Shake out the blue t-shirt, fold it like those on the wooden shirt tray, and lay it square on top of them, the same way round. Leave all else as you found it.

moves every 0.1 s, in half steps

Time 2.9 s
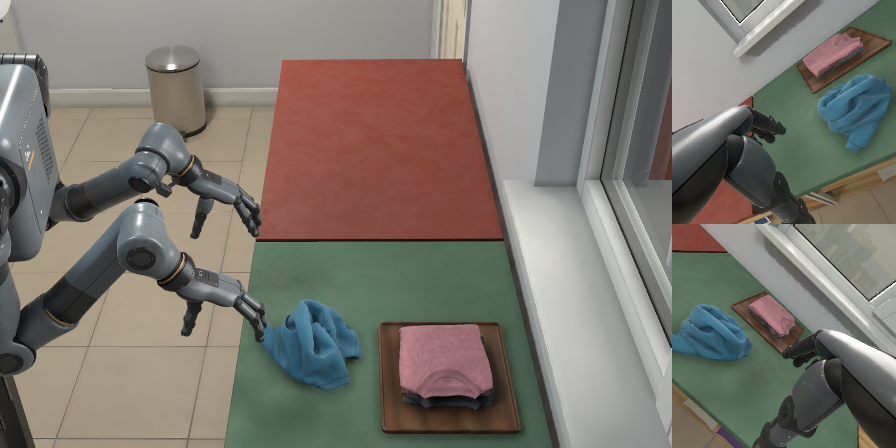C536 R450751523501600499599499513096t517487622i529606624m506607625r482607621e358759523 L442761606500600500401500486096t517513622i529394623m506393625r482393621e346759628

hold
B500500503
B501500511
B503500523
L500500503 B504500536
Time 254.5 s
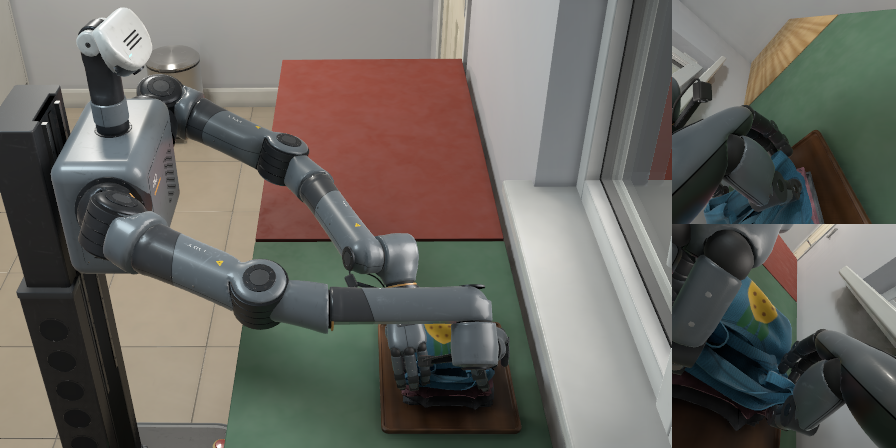C536 R565791534523597508522487597038t517521623i526578624m506574625r485573621e467733521 L529792534513598487494514599029t517477623i525433624m506429624r486433621e471739635

Rm500498499 Lt500499500r500503500
Rt500502500
Rm500499500r500499500 Lt501500500m500501500r500502500
Rr500498500
Rt500498501 Li500500501m500501501r500501500
Lt500501501
R499500499t500497500r500501500 L501500499t500501500i500499500m500499500r500498500
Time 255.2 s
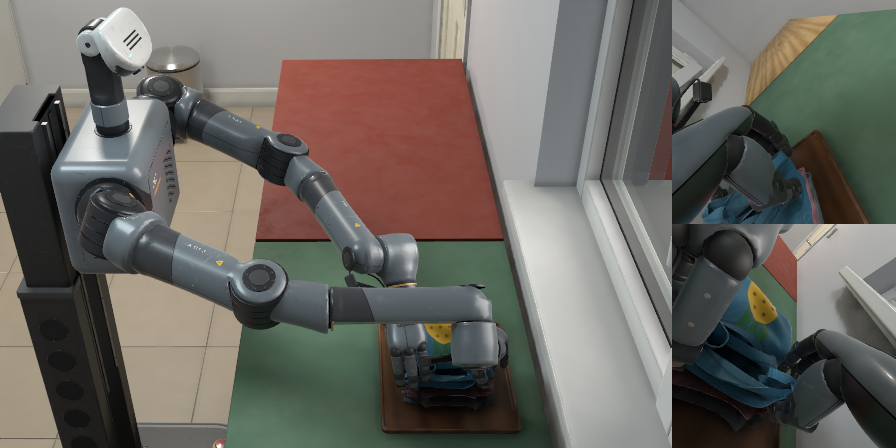C536 R565791535523597508522487597033t517525623i526577624m506572624r485569621e467733521 L529792534513598487494514599029t517477623i525433625m506431625r486437621e471739635

R497498497499500501500t500496500m500502501r500504500 L502496496i500497500m500498500r499494500
R496496496496500501500t499493500i500499500m500504501r499507500 L502492496497500500500t500505500i501491500m500493500r499487500
R496492496t499495500 L502490496t500501500i500496500m500497500r499493500e504490502
R496492493497500500500t500495500i500501500m500504500r500505500 L504490496497500500500t500505500i501493500m500494500r499492500e503486497
R496496493497500500500m500502500 L503492492496500498500t500502500i500498500m500498500r500498500e502488496
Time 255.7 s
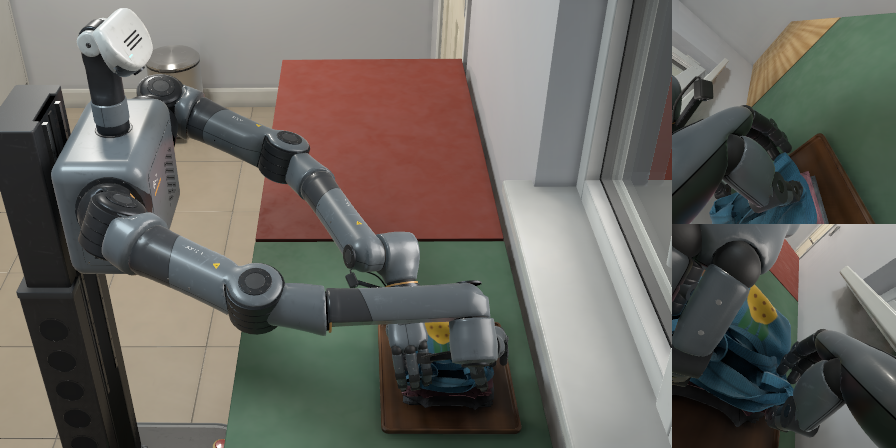C536 R564789533523597506522489597041t517518623i526576625m506576625r485576621e466732518 L529790533513598486494515599037t517480623i526426625m506426624r485426621e471737635

R495498489496500501500m500502500r500502500 L502496487494500500500t500504500i500496500m500496500r500496500e497492491
R495498483494500503500t500498500i500501500 L503498483492498500500t500501500i500499500m500499500e497492489
R495498480493498501500r500501500 L503498480492498500500t500502500i500498500m500498500
R495500477494498500500 L505498479493498498500r500499500
R493500479496500501500 L503498480493498498500e492496480
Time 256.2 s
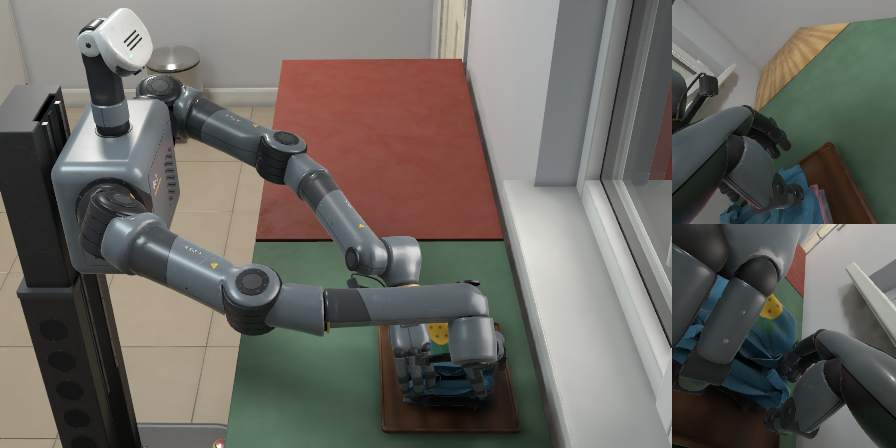C536 R563789528522598501521494598045t517516623i526578624m506577625r485578621e465731516 L530789528514597479493522597045t517484623i526423625m506422625r485423621e470735631

R495498480496500501500 L502496482492498500500e495492486
R496492484 L500490486492498500500e500492494
R496486487 L497486489493498498500e504492504
R497480489 L497482494493498498500e508490509
R497478491 L496482493e504488510
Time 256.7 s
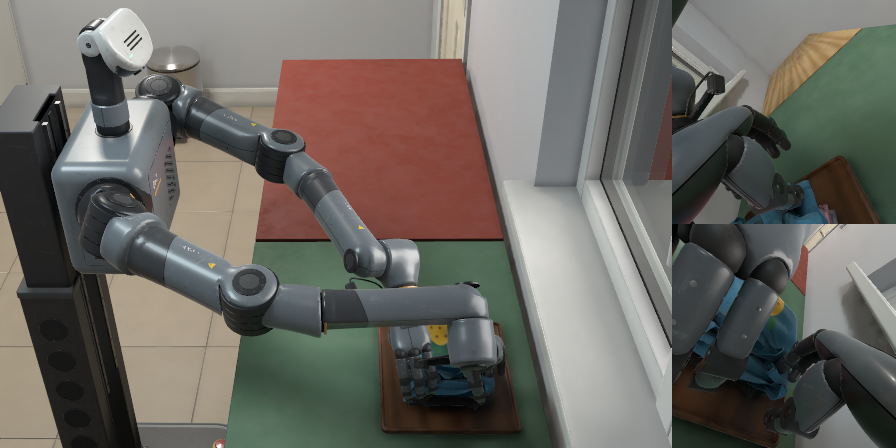C536 R562786524521598499521496598045t517516623i526578624m506577625r485578621e464729515 L530786524515595473491529595045t517484623i526422625m506422625r485422621e470733630

R497482494 L496484496496500501500e506490506
R499486496 L496486496497500500500e505488509
Le503490506
R500496500
hold
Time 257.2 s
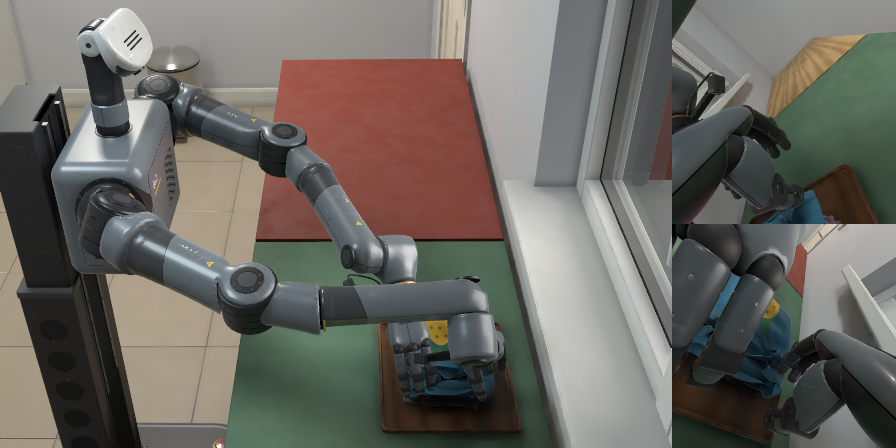C536 R561783523521598499521496598045t517516623i526578624m506577625r485578621e464728514 L529783523515595471491530595045t517484623i526422625m506422625r485422621e471731631

L500500500
R500500500
L500498500
R499492499499502501500 L497488503500496500500
R497484494 L494478508500494500500
R496478490499502501500 L493472515501492501500
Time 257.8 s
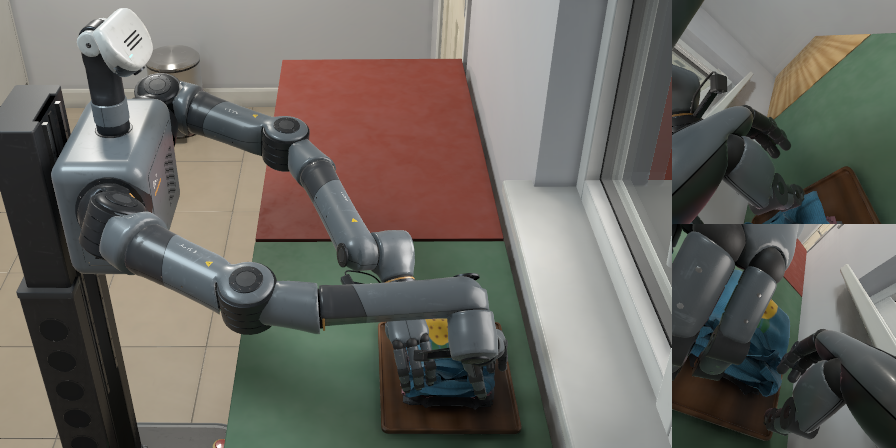C536 R561781522520598498522497597045t517516623i526578624m506577625r485578621e463728513 L529780524516595472488530595045t517484623i526422625m506422625r485422621e473728634

R496476490499502501500 L490468515501490501500
R495474489497504503500 L488468520503488503500e516450531
R492474488497504503500e490484484 L488468522503488503500e513444531
R490476487497506503500 L487474527503484503500e511450531
R489478488497512503500 L485480531504482504500e508456531
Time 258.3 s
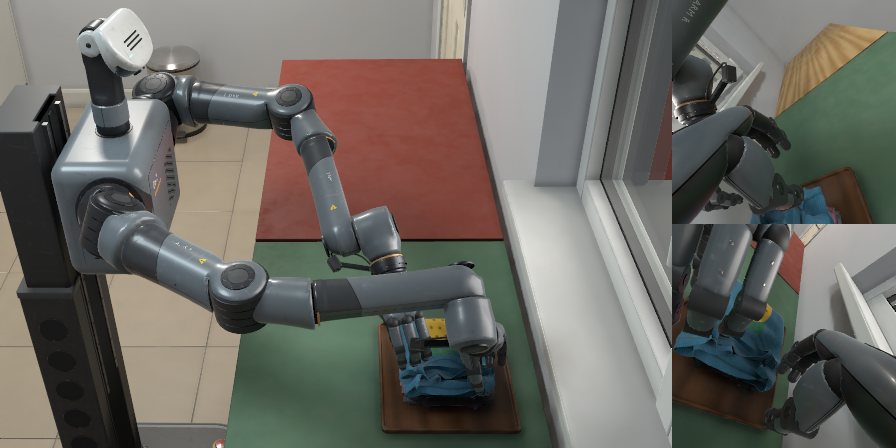C536 R559774519518598495527500596045t517516623i526578624m506577625r485578621e461724510 L526772530517596476476527593045t517484623i526422625m506422625r485422621e476716643

R485484490497516506500 L484486538506480506500
R483484488498518507500 L486484544506478506500
R482484490498520507500 L486488549506478506500
R479484490497522506500 L485488553504478507500
R476488490497522506500 L483490555505476509500
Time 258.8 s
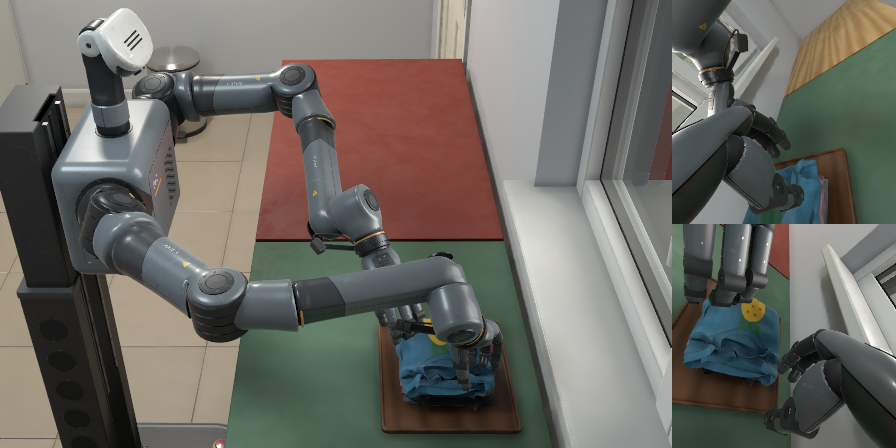C536 R554770516511599490544504590045t517516623i526578624m506577625r485578621e454721502 L522769543516597484456521587045t517484623i526422625m506422625r485422621e478710656

R475490491498522507500 L485490556507476507500
R475490491498522507500 L487494553507476507500
R478492491497522506500 L489496552507474507500
R479496492500524506500 L492498549507476507500e497484528
R479500495501524507500 L495500544504476507500e495482524
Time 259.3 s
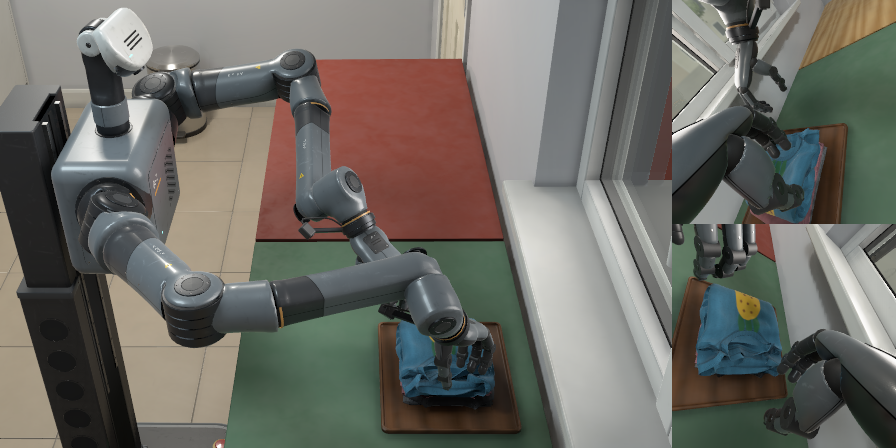C536 R547769513502599488562508578045t517516623i526578624m506577625r485578621e446717495 L519767558512599493436514575045t517484623i526422625m506422625r485422621e478707666

R480500497501524504500 L498500541503476506500e497492523
R480500497501526504500 L499500540503478506500e497494523
R482498495501526504500 L501500538503478506500
R482498495503524506500 L501502538504478507500
R482500495503524506500 L502502534503480509500
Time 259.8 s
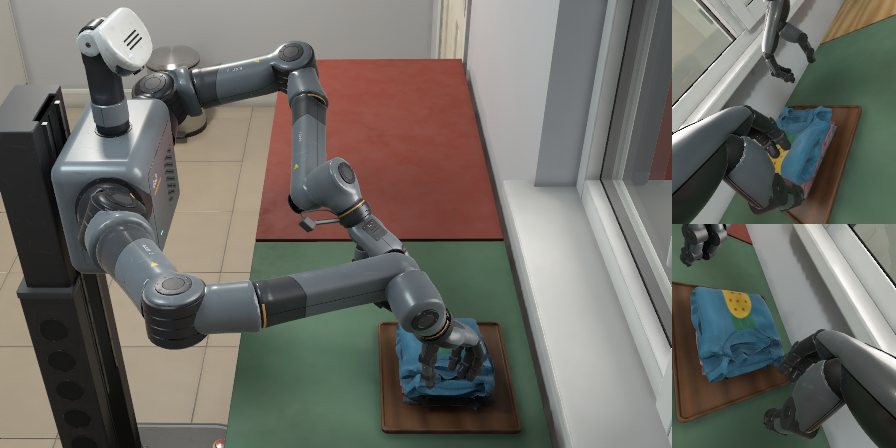C536 R542769512495599490578511561045t517516623i526578624m506577625r485578621e440715491 L519768568507600497420508560045t517484623i526422625m506422625r485422621e477705672

R483500497503522503500 L505500531501480507500
R486500497503520503500 L506502530501482504500
R486500497501520504500 L506502527501482504500
R486500497500520503500 L508502526503482506500
R489500500500518503500 L507502521503484506500
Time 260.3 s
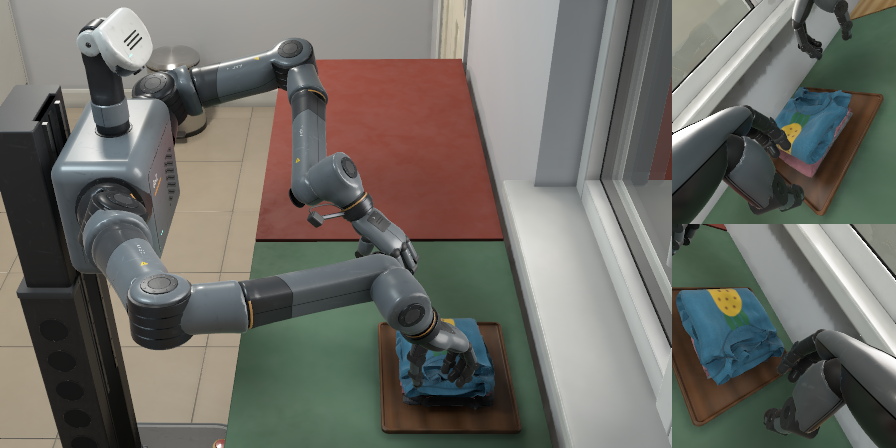C536 R538769512490599493588512545045t517516623i526578624m506577625r485578621e435713489 L521768576503600499411503546045t517484623i526422625m506422625r485422621e476705676

R490500498503516503500 L507500519503486503500
R490498498503514503500 L507502516501488501500
R493500498500512503500 L505502511501490501500
R493500498500510503500e497490500 L505502511500492503500e499492499
L503500506500496503500e499492499
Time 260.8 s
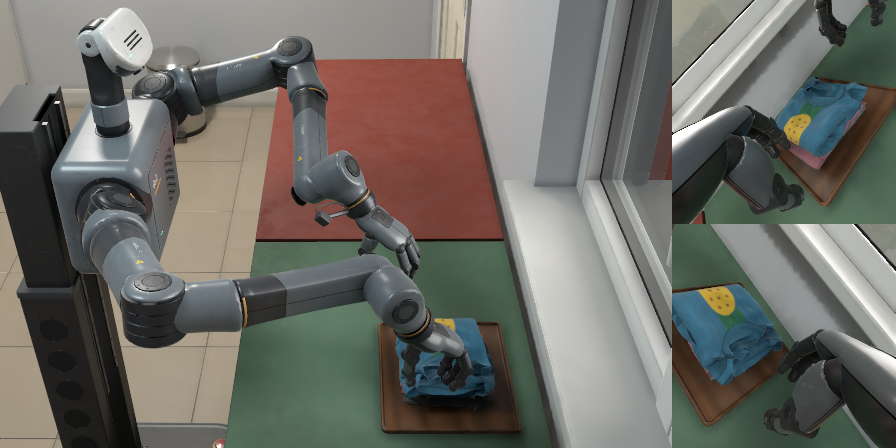C536 R536769511487599495593514535045t517516623i526578624m506577625r485578621e433711488 L522769579500600500407500537045t517484623i526422625m506422625r485422621e476704676

L501500501
L500500500
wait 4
R499500501
hold
hold
L504500502499504496500
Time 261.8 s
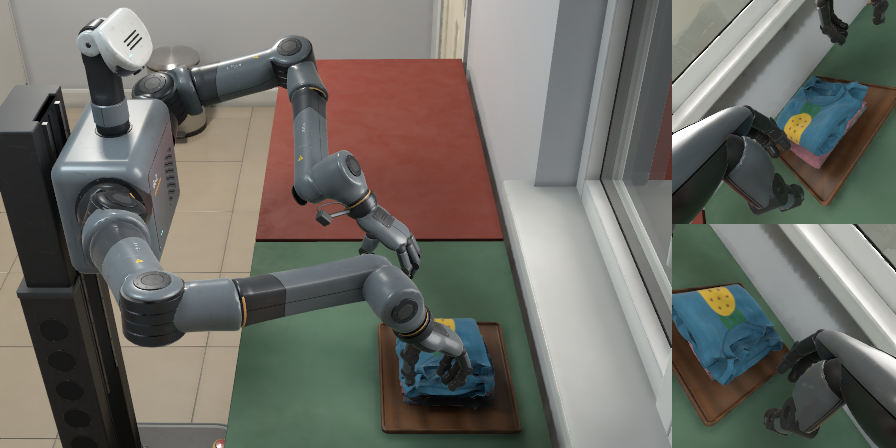C536 R536769512487599495593514535045t517516623i526578624m506577625r485578621e433711488 L522769579500600500407500537045t517484623i526422625m506422625r485422621e476704676

L510502502497510494500
L514504503496514493500
L515506505493516490500
L517506503492518488500
L518506505492520488500
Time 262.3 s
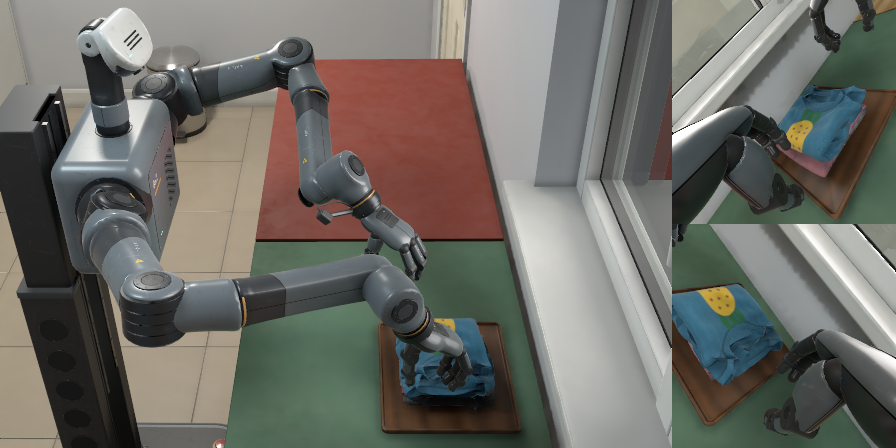C536 R536769512487599495593514535045t517516623i526578624m506577625r485578621e433711488 L526770580508600495413509548045t517484623i526422625m506422625r485422621e476707680

L521508505493524487500
L521510505492526486500
L523510503489526486500
L523512503489528486500
L523514503489530483500
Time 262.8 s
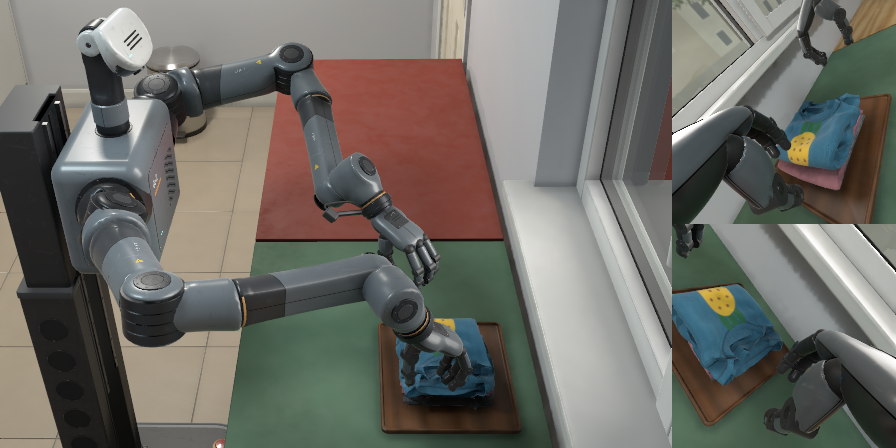C536 R536769512487599495593514535045t517516623i526578624m506577625r485578621e433711488 L533772580518597484429524566045t517484623i526422625m506422625r485422621e475713687

L523514503489530483500
L520514503488530484500
L521514502486530486500
L521516499485528487500
L521516493483526488500
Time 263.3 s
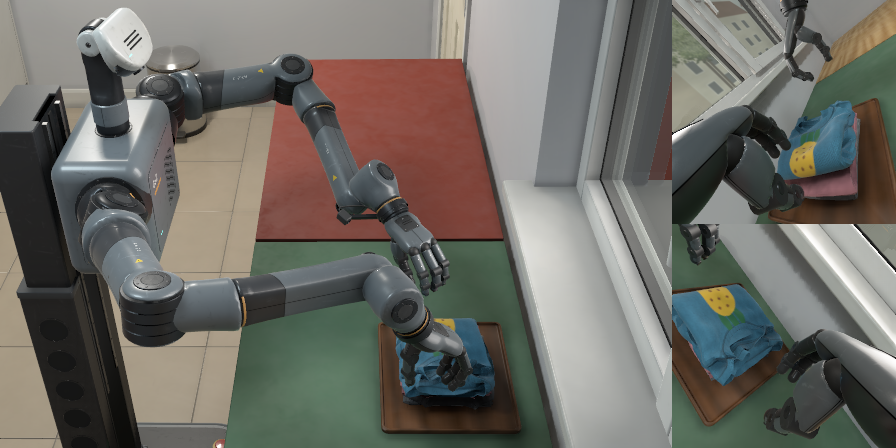C536 R536769512487599495593514535045t517516623i526578624m506577625r485578621e433711488 L539776580525591467455541579045t517484623i526422625m506422625r485422621e473722691

L523518489483526491500
L522518485483526491500
L520518483483526491500
L519520482483524491500
L516518482485522493500
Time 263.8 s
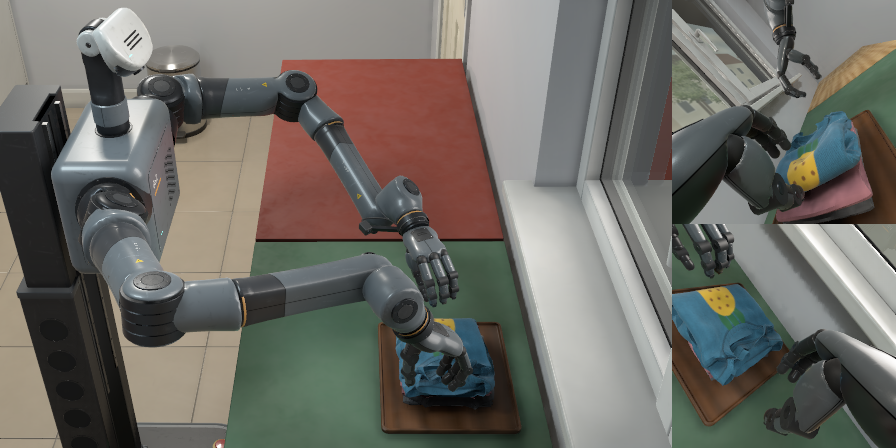C536 R536769512487599495593514535045t517516623i526578624m506577625r485578621e433711488 L544781575522582448478556580045t517484623i526422625m506422625r485422621e475729684

L512520483487520493500
L507518485492512494500
L506520486
L506518486500500500500
L505518485
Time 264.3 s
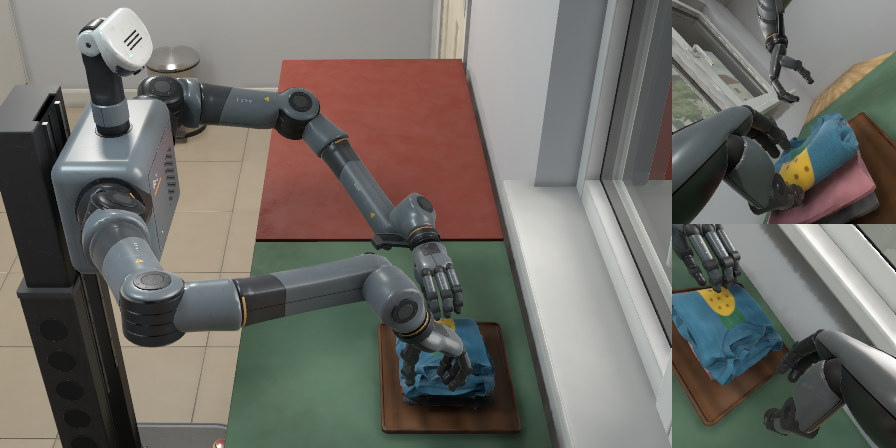C536 R536769512487599495593514535045t517516623i526578624m506577625r485578621e433711488 L547786571520578441488562578045t517484623i526422625m506422625r485422621e476734675

L503516486
L503516489
L502514490
L502512493
L502510496
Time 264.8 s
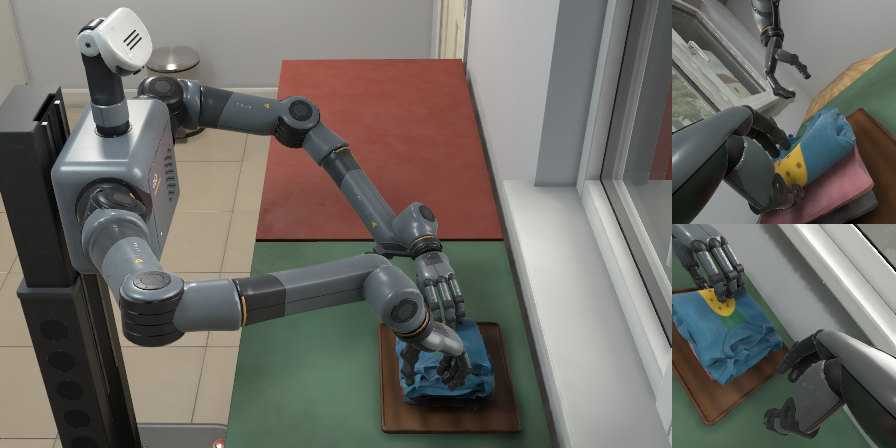C536 R535769512487599495593514535045t517516623i526578624m506577625r485578621e433711488 L547789568520578441488562578044t517483623i526422625m506422625r485422621e477737671

L500508497
hold
Lt500503501
hold
Lt500504501
Lt500501500r500503500
Lt501496500i500503500m500501500r500505500
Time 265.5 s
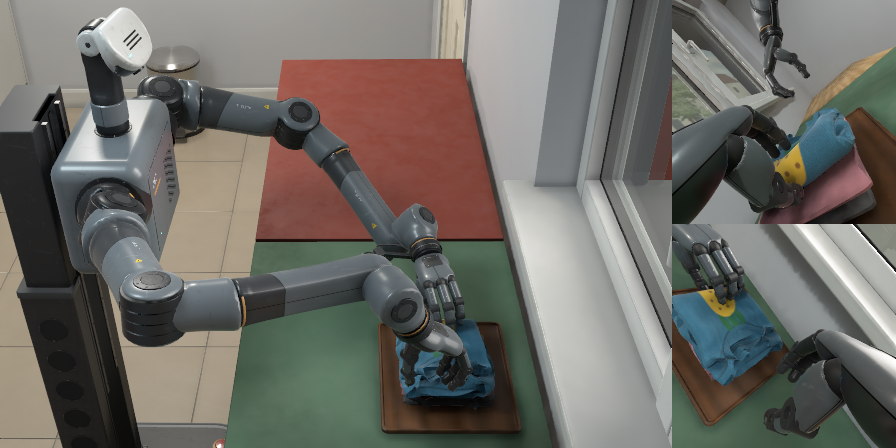C536 R535769512487599495593514535045t517516623i526578624m506577625r485578621e433711488 L547790568520578441488562578044t517483624i526422625m506422625r485423621e476737671

L501506499t501490498i500506499m500503499
Lt501482497i499510499m500506499r500503500
Lt501480495i499511498m500507499r500503500
Lt500492499i500505500r500504500
Lt500497500i500504500m500504500r501506500
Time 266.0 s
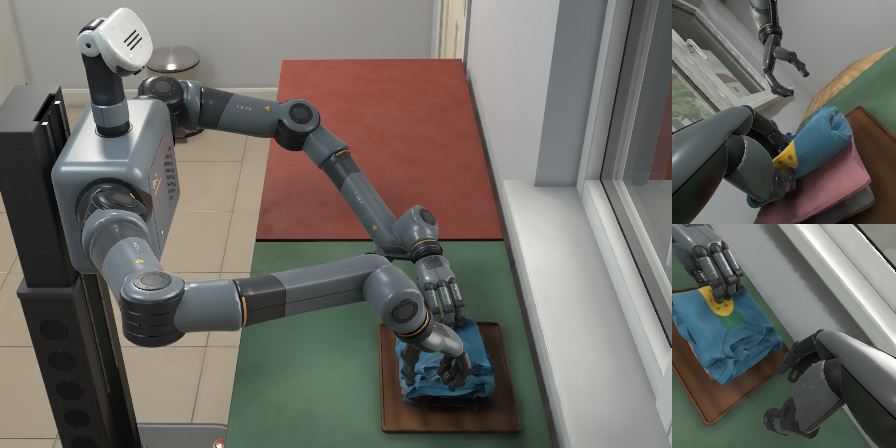C536 R536769512487599495593514535045t517516623i526578624m506577625r485578621e433711488 L547791567520578441488562578015t518463620i525434623m506429623r485429621e476738670

L499500499t500503501i500501500m500503500
Lt500499500i500503500m500503500r500505500
L500502497t500499500m500503500r500504500
hold
Lt501494499i500504499m500504500r500502500
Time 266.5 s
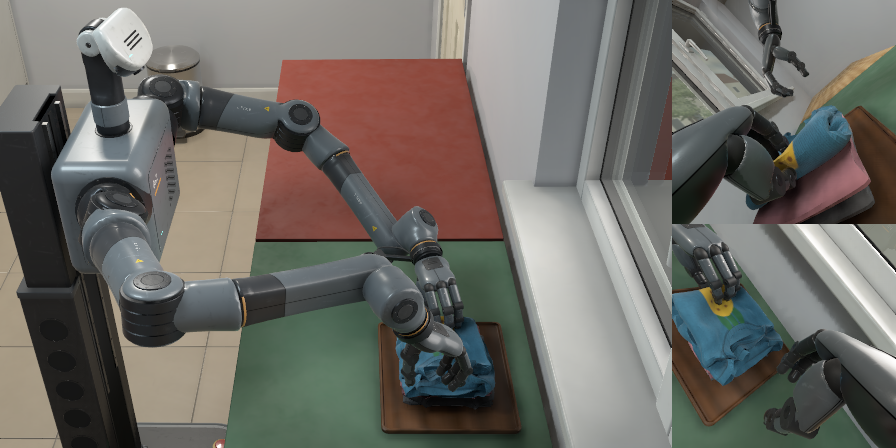C536 R536769512487599495593514535045t517516623i526578624m506577625r485578621e433711488 L547791567520578441488562578012t518464621i525436624m506433624r486436621e476738670

L500502500t501493499i500505499r500502500
Lt501487496i499508498m500505499r500502500
L500502497t501490497m500505499r500503500
Lt501491497i499507498m500505499r500503500
Lt501490496i499508498m500505499r500503500
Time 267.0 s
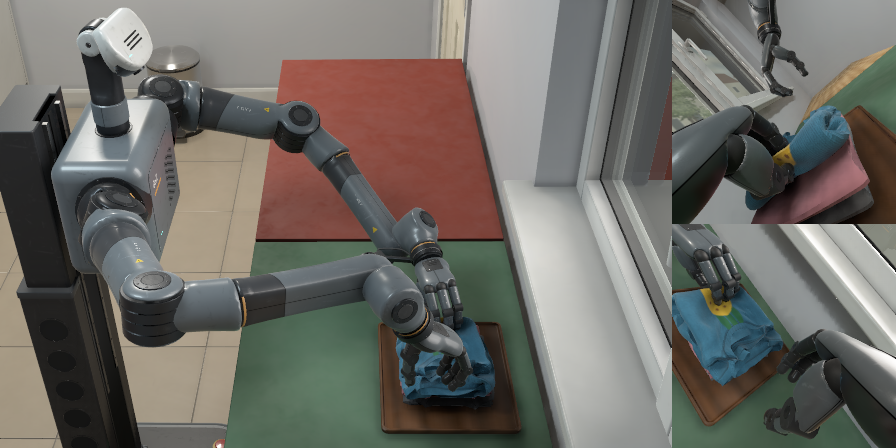C536 R536769512487599495593514535045t517516623i526578624m506577625r485578621e433711488 L547792566519578441488562578002t518458620i525439623m506438623r486440621e476738669

Lt501488495i499510497
L500500500t502485493i499512496m500506498r500502500
L501502499t502484493i499512496
Lm500506498
L499502499t502484493i499513496r500501500
Lt502483493m500506498r500502500
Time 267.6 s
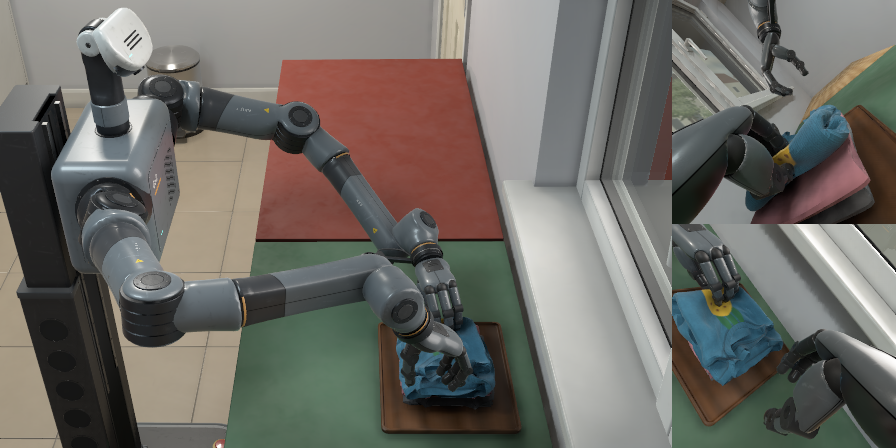C536 R536769512487599495593514535045t517516623i526578624m506577625r485578621e433711488 L548792566520578441488562578001t517458621i525440624m506440624r486442621e476739669

hold
Lt502482492i499514495m500507498
Lr500501500
Lr500501500
Li499515495m500507497
Lt502481492r500501500
L501500501
L500500506i499515494m500508497r500501500
L500500508t503480491i499516494r500502500
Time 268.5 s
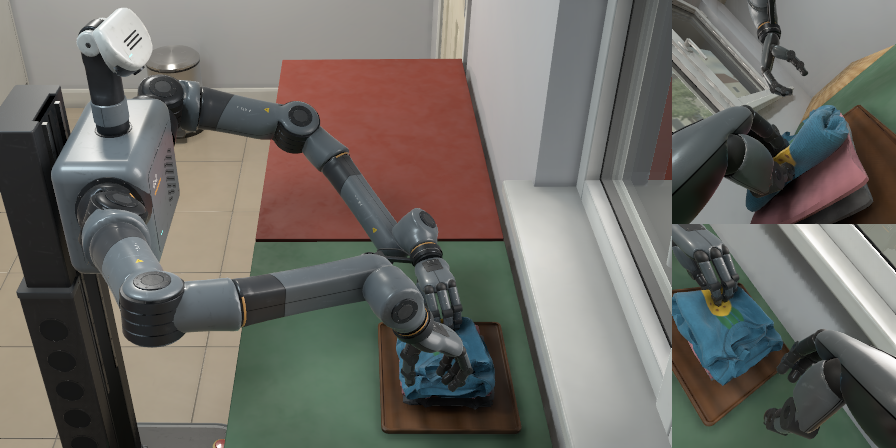C536 R536769512487599495593514535045t517516623i526578624m506577625r485578621e433711488 L547792567520578441488562578001t517458621i525440625m506441624r487445621e476739669

L501502513
L500502514
L500502514
L500500514
L501500516
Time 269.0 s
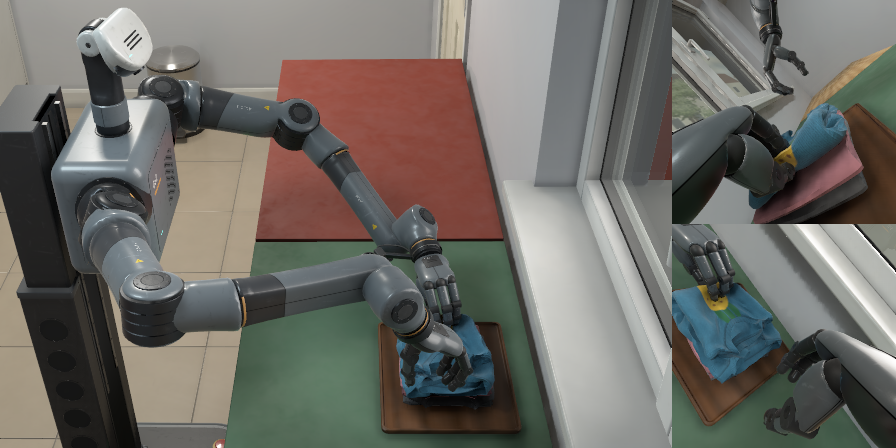C536 R536769511487599495593514535045t517516623i526578624m506577625r485578621e433711488 L548792570520578441488562578001t518458621i525440625m506441624r487446621e476738672

L501500516
L500502514
L500502511
L500500508
L500500506
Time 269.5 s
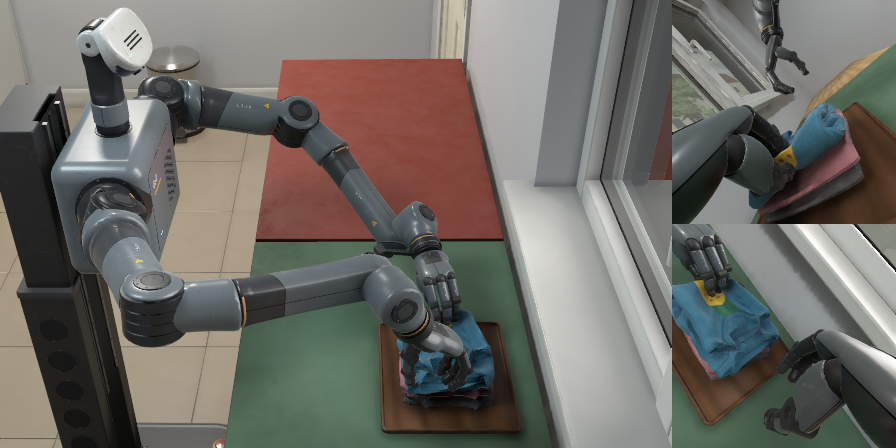C536 R536769512487599495593514535045t517516623i526578624m506577625r485578621e433711488 L548792573520578441488562578001t518458622i525440625m506441624r487446621e476738674

hold
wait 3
L500500503
L498502507
L498502510
L500502508
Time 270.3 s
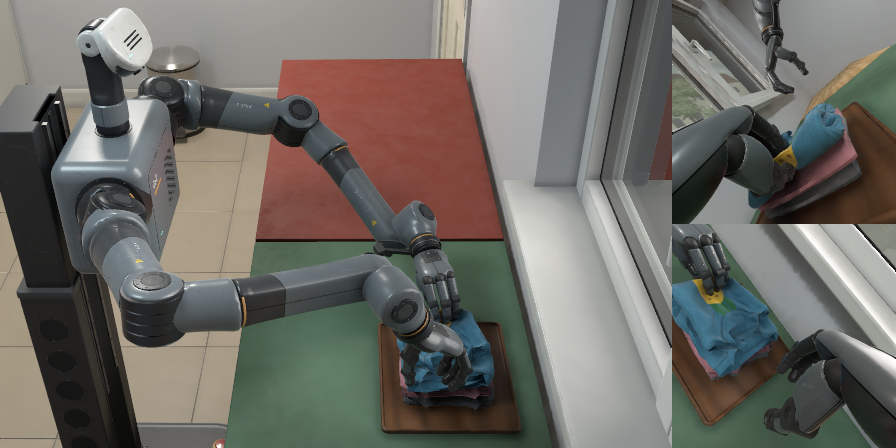C536 R536769512487599495593514535045t517516623i526578624m506577625r485578621e433711488 L548792574520578441488562578001t518458622i525440625m506441624r487446621e476738675

L500504508
L500504508
hold
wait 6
Lt502486494i499513495m500506497r500499499
Lt500499499i500505498m500501499r500495500
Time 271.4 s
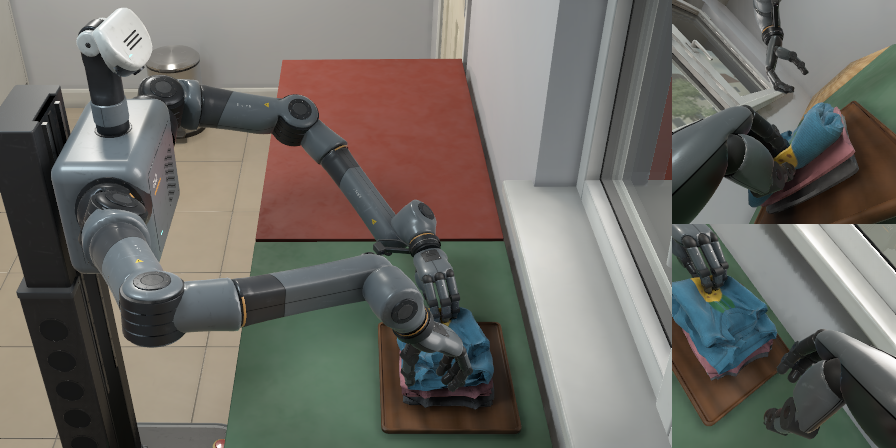C536 R536769512487599495593514535045t517516623i526578624m506577625r485578621e433711488 L548793576520578441488562578001t518458622i525440625m506441624r487446621e475738676

Lt499509502i500499500m500498500r499493500
Lt499510502i500498500m500498500r499493500
Lt499510502m500498500
Li500497500m500497500r500497500
Lt500504500i500497500m500497500r500497500
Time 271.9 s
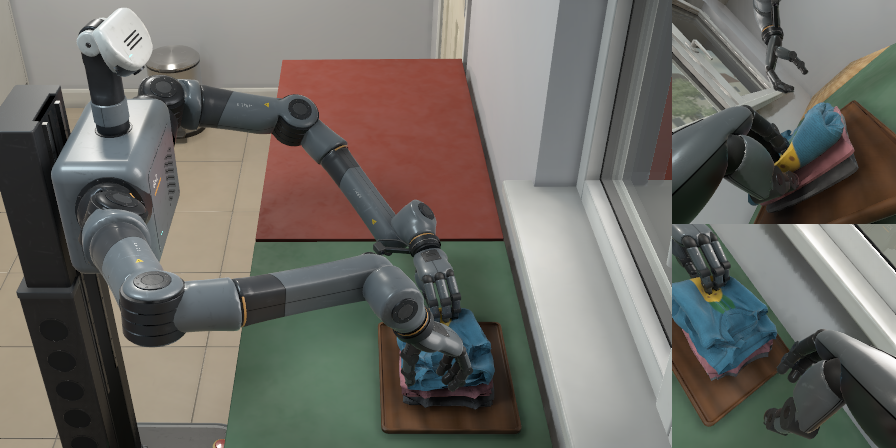C536 R536769512487599495593514535045t517516623i526578624m506577625r485578621e433711488 L548793576520578441488562578016t516470624i525438625m506437624r486437621e475738676

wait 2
Lt500502500i500498500m500498500r500497500
L500498500t500502500i500497500m500497500
hold
Lr500499500
L499498501t500503500i500498500m500498500r500498500
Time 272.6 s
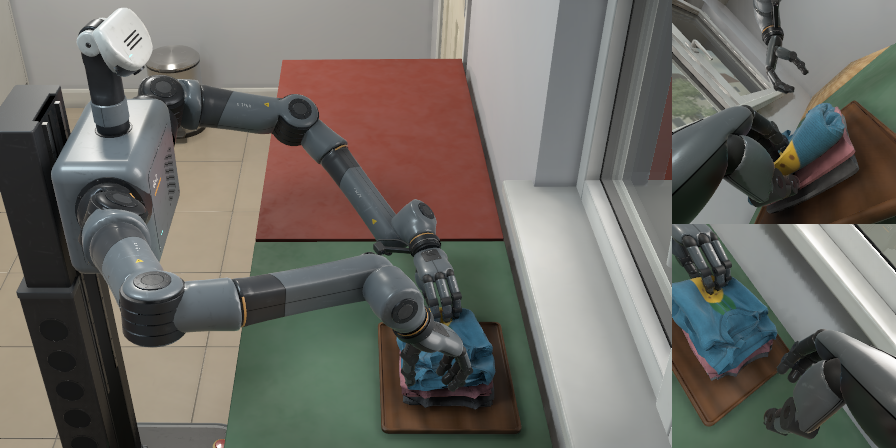C536 R536769512487599495593514535045t517516623i526578624m506577625r485578621e433711488 L548793576520578441488562578023t516473624i525433625m506433624r486433621e475738676

Li500497500m500497500r500497500
L500498503m500498500
L500496500t500504500i500496500m500496500r500496500
L500496500t500503500i500498500m500498500r500498500
L499496501t500506500i500495500m500495500r500495500
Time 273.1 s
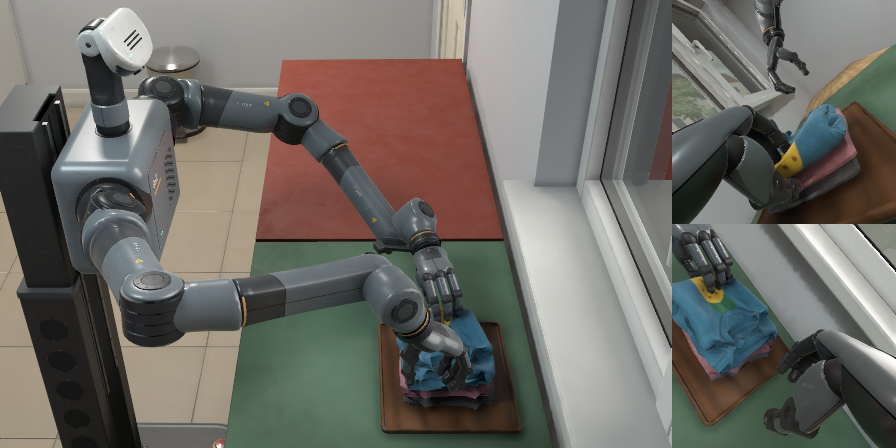C536 R536769512487599495593514535045t517516623i526578624m506577625r485578621e433711488 L548792576520578441488562578032t516478623i526429625m506429624r485429621e475738677

L498494504t501502500i500498500m500498500r500498500
L498490507t501504500i500496500m500496500r500496500
L498488510i500498500m500498500
L498484516t500504500i500497500m500497500r500497500
L497478517t500502500
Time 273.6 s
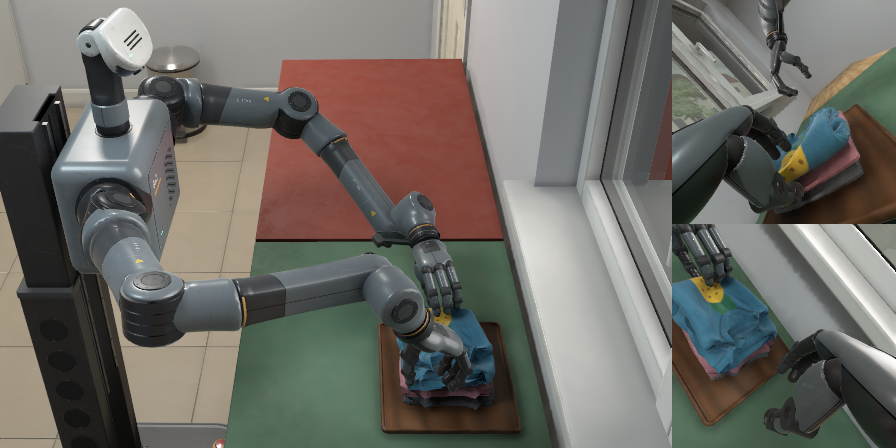C536 R536769512487599495593514535045t517516623i526578624m506577625r485578621e433711488 L547789579520578441488562578042t517483623i526424625m506424624r485424621e475736680

L497476517t500502500i500498500m500497500r500498500
L497474517m500498500r500498500
L495472515508496503500i500499500
L491470511515490505500t500501500
L488466508520488506500
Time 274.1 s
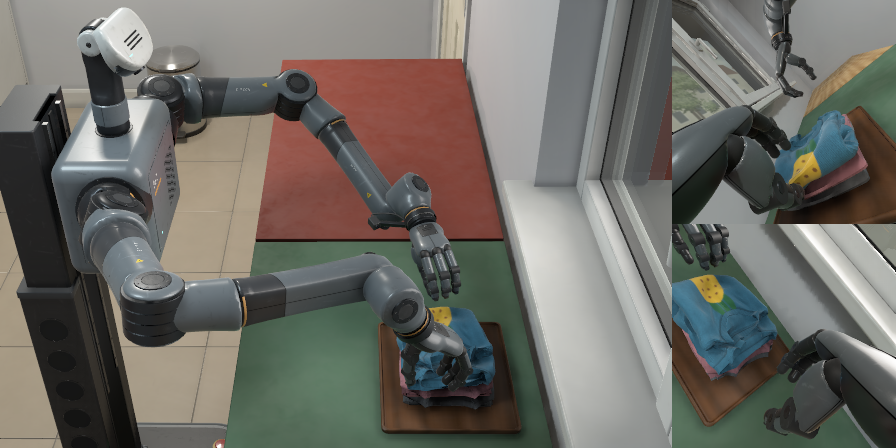C536 R536769512487599495593514535045t517516623i526578624m506577625r485578621e433711488 L546782583521583448483555582045t517484623i526422625m506422625r485422621e475728686

L487464507520490506500
L487462507520490506500
L486466508518490505500
L490478504511494503500
L496492501
